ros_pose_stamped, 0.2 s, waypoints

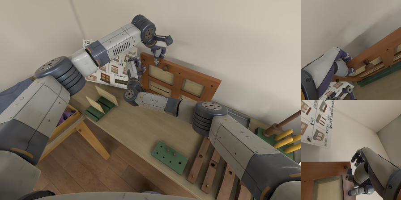R 720 99 299, 87 -49 -2, 42 74 52, 12, tips 17 28 106, 18 66 108, 7 44 74, -10 40 66, -21 39 60. L 714 3 309, 0 0 -100, -87 50 0, 18, tips 12 -32 126, 22 -66 128, 3 -65 128, -10 -40 66, -22 -39 59. Base. Head 4 50. Camera 126 6 697, 64 5 -77, 7 -100 0
right_pose: {position: {x: 0.7198, y: 0.0992, z: 0.2985}, orientation: {x: 0.361, y: 0.615, z: 0.014, w: 0.701}}
right_gripper: {position: 0.0118}
right_thumb: {thumb_x: 0.0170, thumb_y: 0.0281, thumb_z: 0.1064}
right_index: {index_x: 0.0176, index_y: 0.0660, index_z: 0.1078}
right_middle: {middle_x: 0.0066, middle_y: 0.0438, middle_z: 0.0741}
right_ring: {ring_x: -0.0097, ring_y: 0.0401, ring_z: 0.0659}
right_little: {little_x: -0.0210, little_y: 0.0388, little_z: 0.0597}
left_pose: {position: {x: 0.7140, y: 0.0032, z: 0.3087}, orientation: {x: -0.502, y: 0.865, z: 0.000, w: 0.000}}
left_gripper: {position: 0.0185}
left_thumb: {thumb_x: 0.0119, thumb_y: -0.0321, thumb_z: 0.1263}
left_index: {index_x: 0.0217, index_y: -0.0655, index_z: 0.1279}
left_middle: {middle_x: 0.0025, middle_y: -0.0655, middle_z: 0.1282}
left_ring: {ring_x: -0.0096, ring_y: -0.0402, ring_z: 0.0662}
left_little: {little_x: -0.0215, little_y: -0.0392, little_z: 0.0592}
base: {forward: 0.0000, left: 0.0000, turn_left: 0.000}
head: {pan: 0.071, tilt: 0.874}

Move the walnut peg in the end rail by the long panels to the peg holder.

right_pose: {position: {x: 0.7457, y: 0.0887, z: 0.2987}, orientation: {x: 0.336, y: 0.615, z: 0.019, w: 0.713}}
right_gripper: {position: 0.0122}
right_thumb: {thumb_x: 0.0170, thumb_y: 0.0276, thumb_z: 0.1064}
right_index: {index_x: 0.0176, index_y: 0.0658, index_z: 0.1077}
right_middle: {middle_x: 0.0066, middle_y: 0.0438, middle_z: 0.0743}
right_ring: {ring_x: -0.0098, ring_y: 0.0400, ring_z: 0.0659}
right_little: {little_x: -0.0216, little_y: 0.0387, little_z: 0.0598}
left_pose: {position: {x: 0.7142, y: 0.0032, z: 0.3080}, orientation: {x: -0.502, y: 0.865, z: 0.001, w: 0.000}}
left_gripper: {position: 0.0039}
left_thumb: {thumb_x: 0.0152, thumb_y: -0.0588, thumb_z: 0.1174}
left_index: {index_x: 0.0205, index_y: -0.0564, index_z: 0.1253}
left_middle: {middle_x: 0.0036, middle_y: -0.0541, middle_z: 0.1243}
left_ring: {ring_x: -0.0096, ring_y: -0.0397, ring_z: 0.0655}
left_little: {little_x: -0.0214, little_y: -0.0393, little_z: 0.0592}
base: {forward: -0.0001, left: -0.0001, turn_left: 0.000}
